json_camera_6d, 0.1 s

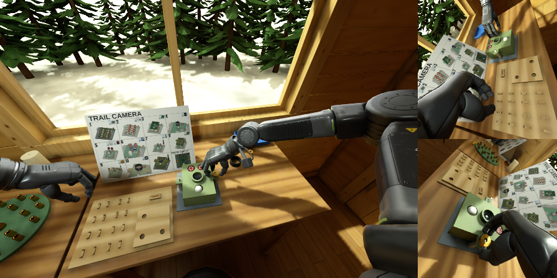R 26 138 579, 0 76 65, -100 -4 4, 34, tips 15 22 124, 24 72 126, 7 72 125, -10 40 66, -21 39 59. L -365 161 412, -1 76 65, -73 43 -53, 13, tips 15 -33 125, 24 -61 126, 7 -61 126, -10 -41 66, -22 -39 59. Base. Camera 565, 1 -76 -65
{"right": {"position": [0.026, 0.138, 0.579], "rotation": [-0.050, 0.646, -0.762, -0.999, -0.035, 0.036], "gripper": 0.034, "thumb": [0.015, 0.022, 0.124], "index": [0.024, 0.072, 0.126], "middle": [0.007, 0.072, 0.125], "ring": [-0.010, 0.040, 0.066], "little": [-0.021, 0.039, 0.059]}, "left": {"position": [-0.365, 0.161, 0.412], "rotation": [0.682, 0.481, -0.551, -0.731, 0.434, -0.527], "gripper": 0.013, "thumb": [0.015, -0.033, 0.125], "index": [0.024, -0.061, 0.126], "middle": [0.007, -0.061, 0.126], "ring": [-0.010, -0.041, 0.066], "little": [-0.022, -0.039, 0.059]}, "base": [0.000, 0.000, 0.000]}

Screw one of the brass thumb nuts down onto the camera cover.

{"right": {"position": [0.026, 0.137, 0.579], "rotation": [0.261, 0.626, -0.735, -0.965, 0.167, -0.200], "gripper": 0.034, "thumb": [0.015, 0.023, 0.124], "index": [0.024, 0.071, 0.126], "middle": [0.007, 0.072, 0.125], "ring": [-0.010, 0.041, 0.066], "little": [-0.021, 0.039, 0.059]}, "left": {"position": [-0.366, 0.161, 0.412], "rotation": [0.682, 0.480, -0.551, -0.731, 0.434, -0.527], "gripper": 0.012, "thumb": [0.015, -0.033, 0.125], "index": [0.024, -0.061, 0.126], "middle": [0.007, -0.061, 0.126], "ring": [-0.010, -0.041, 0.066], "little": [-0.021, -0.039, 0.059]}, "base": [0.000, 0.000, 0.000]}
